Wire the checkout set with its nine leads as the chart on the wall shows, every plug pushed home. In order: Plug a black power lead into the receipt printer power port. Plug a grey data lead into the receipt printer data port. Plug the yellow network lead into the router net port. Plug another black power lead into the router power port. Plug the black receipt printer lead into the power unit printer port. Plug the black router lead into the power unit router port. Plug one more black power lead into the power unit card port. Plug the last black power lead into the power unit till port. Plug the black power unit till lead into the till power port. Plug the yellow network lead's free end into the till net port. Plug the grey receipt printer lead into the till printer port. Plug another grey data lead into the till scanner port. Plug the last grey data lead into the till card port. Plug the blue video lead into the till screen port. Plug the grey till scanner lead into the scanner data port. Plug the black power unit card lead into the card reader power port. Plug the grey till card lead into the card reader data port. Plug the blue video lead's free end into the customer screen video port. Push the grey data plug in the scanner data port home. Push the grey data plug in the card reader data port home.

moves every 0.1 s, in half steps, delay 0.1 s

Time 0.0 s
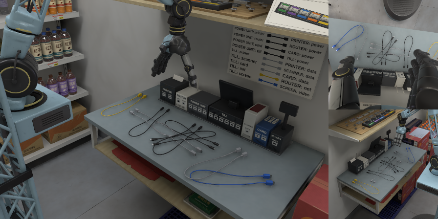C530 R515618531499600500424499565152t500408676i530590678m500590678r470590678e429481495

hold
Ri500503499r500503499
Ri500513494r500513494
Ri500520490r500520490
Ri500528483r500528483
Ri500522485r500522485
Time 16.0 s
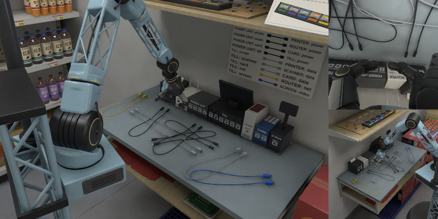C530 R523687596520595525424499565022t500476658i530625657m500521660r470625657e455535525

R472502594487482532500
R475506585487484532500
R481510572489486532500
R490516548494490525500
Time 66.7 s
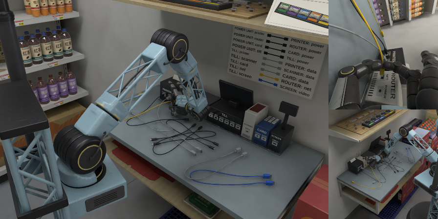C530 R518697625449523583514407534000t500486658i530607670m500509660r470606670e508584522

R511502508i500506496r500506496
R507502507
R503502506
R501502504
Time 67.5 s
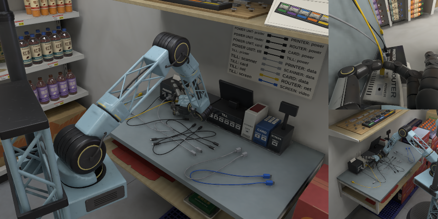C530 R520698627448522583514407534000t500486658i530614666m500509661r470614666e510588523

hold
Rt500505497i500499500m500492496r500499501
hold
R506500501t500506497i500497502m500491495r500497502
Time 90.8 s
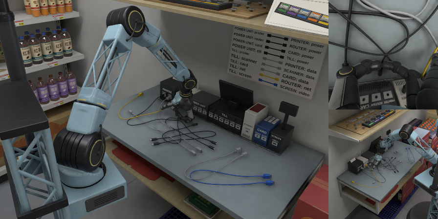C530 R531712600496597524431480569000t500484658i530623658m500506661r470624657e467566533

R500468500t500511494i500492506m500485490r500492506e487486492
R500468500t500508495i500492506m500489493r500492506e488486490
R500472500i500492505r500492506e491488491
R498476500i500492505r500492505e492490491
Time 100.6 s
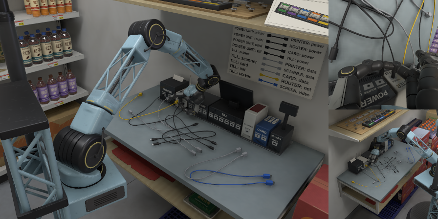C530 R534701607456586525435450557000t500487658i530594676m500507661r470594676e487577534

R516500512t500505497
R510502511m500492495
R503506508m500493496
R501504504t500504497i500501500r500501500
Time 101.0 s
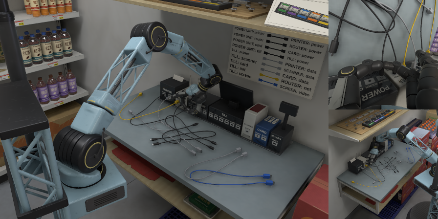C530 R537701610456586525435450557000t500486658i530594676m500507661r470594676e489580535

R501502504i500502499r500502499
R503500504t500504498i500503499r500503499
R505500505i500504499r500504498
Ri500502499r500502499
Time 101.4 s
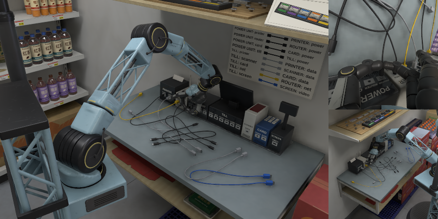C530 R537702610456586525435450557000t500486658i530596675m500507661r470596675e489581535

Rt500505497i500499500m500492495r500499500
Rt500506497i500497501m500491495r500498501
Rt500507496m500490494r500498501
R502498502i500498501m500489493
R505498505r500499501
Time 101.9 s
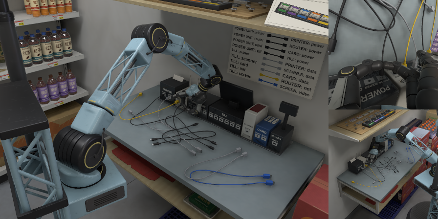C530 R537702611456586525435450557000t500486659i530596675m500507661r470596675e489581535

R507498507r500499501
R509496507504498499500
R509494507508496499500
R509492507510496498500
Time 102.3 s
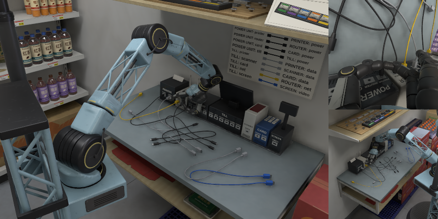C530 R538702611455586526435449556000t500486659i530595676m500507661r470595676e490581535

R509494507510496498500
R509494507
R509496509
hold
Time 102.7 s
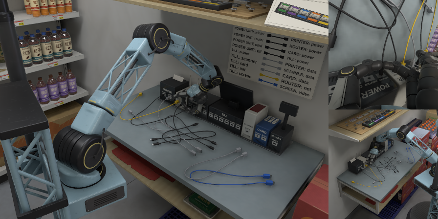C530 R538701611455584529433447552000t500486659i530595676m500507661r470595676e491580533

hold
R507496507
hold
hold
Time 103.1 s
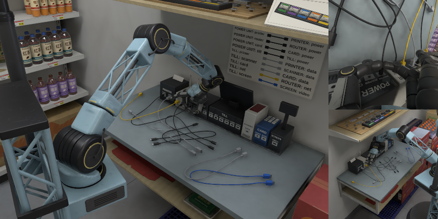C530 R539701612455584529433447552000t500486659i530595676m500507661r470595676e492581534

R502498502500500498500t500506496m500492495
R498498498t500502499m500497499
R495498497t500499500m500501500
R495498495500498498500
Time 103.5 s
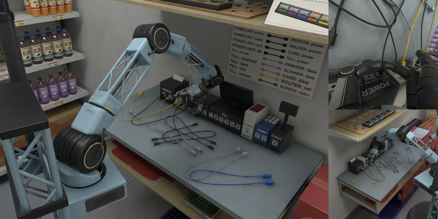C530 R539701612456585529433447552000t500486659i530595676m500507661r470595676e491580533

R495496495t500499500
R497494494497500496500t500498500m500502500
R503488491t500496500m500504500
R504482489t500494499i500510495m500508499r500510495
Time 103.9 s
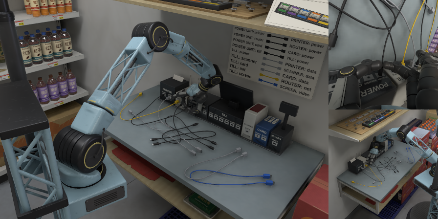C530 R538700611457586529432449552000t500485659i530595676m500508661r470595676e490579533

R510470486t500492499i500519489m500511499r500517491
R515460479498500498500t500490499i500520488m500512499r500519489
R519460467495502495500t500493499i500518488r500515489
R518472450492504489500t500497499i500511492r500511491e475464482
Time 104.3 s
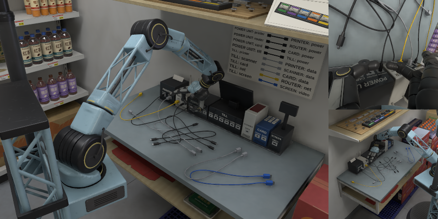C530 R540694608458586528431450553018t500477658i530611667m500519660r470610669e489575530

R510496436489508483500t500501500i500508494r500510492e457458485
R496518426484512478500t500501500e445456489
R493526418482512477500i500503497r500504497e442458489
R495522416484512476500i500501499e444462489
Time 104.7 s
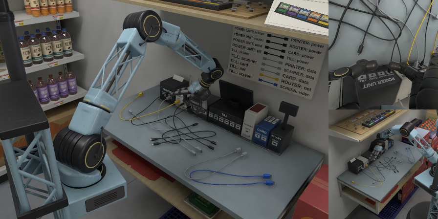C530 R542693595470592523430462560026t500474658i530624658m500523660r470624658e481567527

R499522419487512480500
R499524431490508485500
R499528458493504493500
R499528482
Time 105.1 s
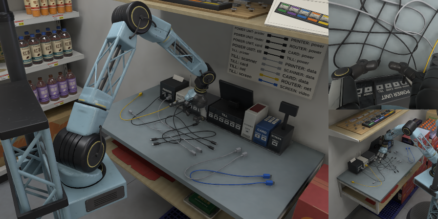C530 R542699578484597517431477569026t500475658i530625657m500523660r470625657e473560524

R499518496498500498500
hold
R498500498
hold
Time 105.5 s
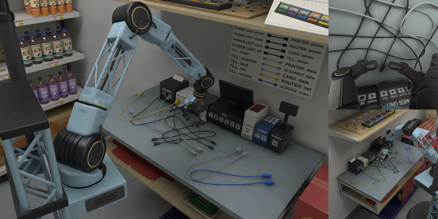C530 R542702575486598515431479570026t500475658i530625657m500523660r470625657e473560524

hold
hold
R499506508
R499516516
R496526525500502500500
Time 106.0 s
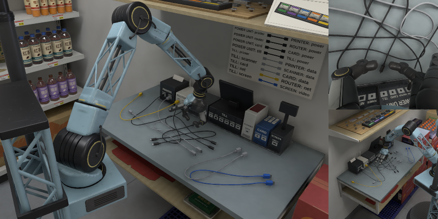C530 R541703576486598515431479570026t500475658i530625657m500523660r470625657e473561525

R497532529
R504534526500504500500e507528529
R511534518500506500500
R514524514
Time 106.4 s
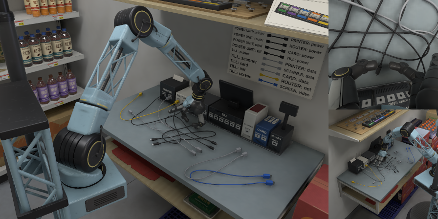C530 R541709581486598515432479571026t500475658i530625657m500523660r470625657e475566530

R513514506500502500500
R507508503
hold
R502508502502500502500t500498502
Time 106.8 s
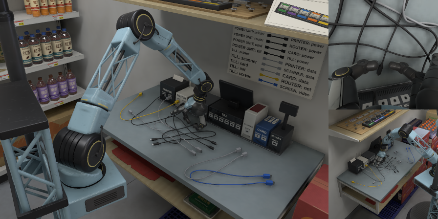C530 R544712583487598514434480573024t500476657i530625657m500523660r470625657e476569532

hold
Rt500500502m500499500
Rt500504501m500495500
hold
Rt500504501m500495500
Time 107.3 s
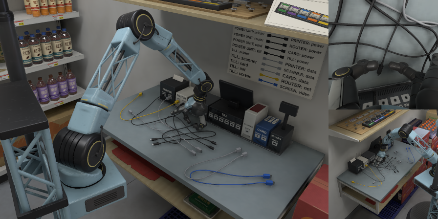C530 R544712583487598514434481573020t500478657i530625657m500521660r470625657e476569532

Rt500503501m500495500
Rt500503501m500495500
Rt500503500m500495500
Rt500503500m500495500
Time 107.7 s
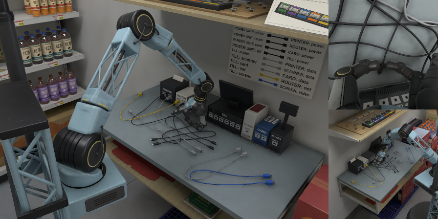C530 R545712583487598515434481573012t500480657i530625657m500516660r470625657e476569532

R496506501t500504500m500495500
Rt500504501m500495500
Rt500504501m500495500
Rt500502499i500499501m500496498
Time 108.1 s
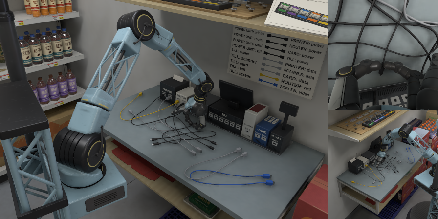C530 R544712583487598515434480572003t500484657i530625657m500510660r470625657e476569532

Rt500507496i500495504m500487492r500497503
Rt500513492i500493506m500479486r500493506
Ri500493506r500491508
R498500500t500513493i500492506m500480487r500492507
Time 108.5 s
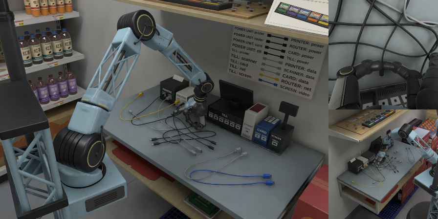C530 R544713583486598515434480573000t500486657i530621660m500507659r470622659e477569532

R498494500t500513493i500492506m500479486r500492506
R500484498t500512493i500492506m500480487r500491506
R502474498t500509495i500492505m500485491r500492506
R502470500t500506497i500492505m500489494r500492505
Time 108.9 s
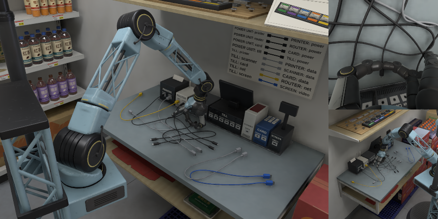C530 R544711583486598515434479572000t500486657i530612667m500507660r470613667e476568532

R502468500i500493504r500492505
R500470498i500493504r500496502
R500476498t500507497i500494503r500496502
R500486500
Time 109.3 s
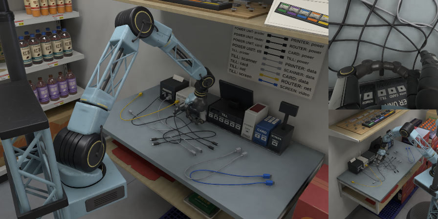C530 R544705583486598515434479572000t500486657i530603673m500507660r470604672e475565529

R498496502i500497501r500496502e493502505
Ri500496501r500496502
hold
Ri500497501r500497501
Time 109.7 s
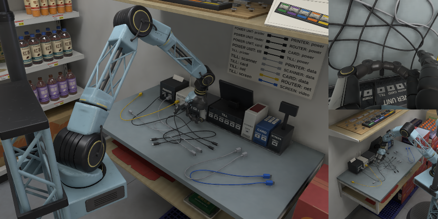C530 R544703584486598515434479572000t500486658i530597675m500507660r470600674e473565529

R502496500t500508495m500487492r500497501
R498484502500500502500m500486491r500497501
R497474509503498504500t500509495r500497501
R490480524506492513500
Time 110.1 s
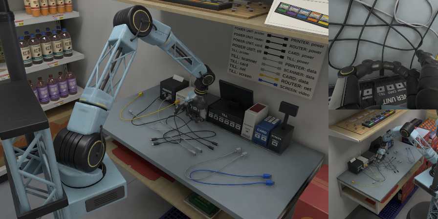C530 R544702584485598515434479572000t500486658i530595676m500507660r470596676e473564529

R482492541510484525500
R477492546513482530500t500510494m500484490
R475484545513482532500t500511493m500482488e551534504
R487496543513484528500t500513492m500479486
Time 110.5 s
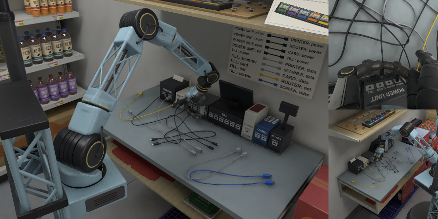C530 R539698592467592520432462563000t500486658i530595676m500507660r470594676e483569528

R505516544509488521500t500515490m500477483
R515524532504494514500t500517489m500474481
R513518518t500518488m500472478
R506512509t500517489m500473480
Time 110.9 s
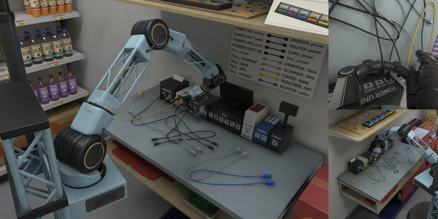C530 R540699600454586521433451556000t500487658i530595676m500507660r470594676e490577531

Rt500514491i500497502m500477484r500497501
R500500498502502500500t500511494i500494503m500482489r500494502
Rt500509495i500496502m500485491r500497501
Ri500499500r500501500
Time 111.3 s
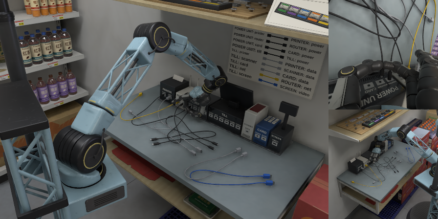C530 R540701601454586522434450556000t500487658i530592677m500507661r470592677e492579532

R500500502i500503499
R503500504t500508495m500487492r500502499
R507500507t500507496i500503499m500489493r500501499
R512502510502502498500t500506497m500490495
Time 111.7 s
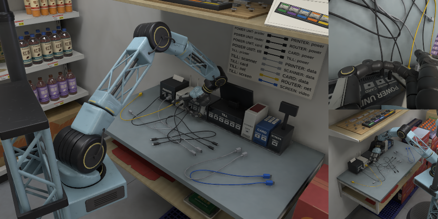C530 R541701601454586522434450556000t500487658i530593677m500507661r470593677e492579532

R514502514t500505497m500491495r500502500
R512502512m500492495
R508504509502500500500t500505497
R503504504i500501499m500493496
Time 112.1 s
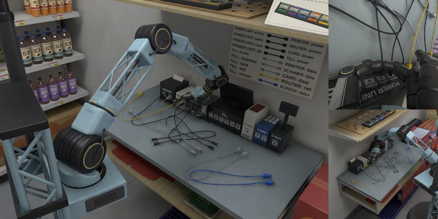C530 R543701604455586523434450556000t500486659i530594677m500507661r470595676e493581532

R501502504i500503499r500501499
R501502506i500502499
R503500506m500491495
R505500505t500506496i500499500
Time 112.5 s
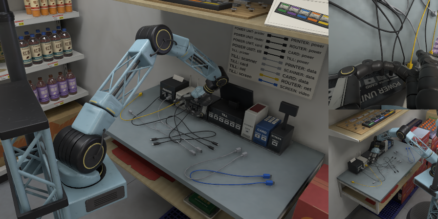C530 R543702605455586524434450556000t500486659i530596676m500507661r470595676e494582533

R505500503t500507496m500490494r500499500
Ri500499500m500489493
hold
hold
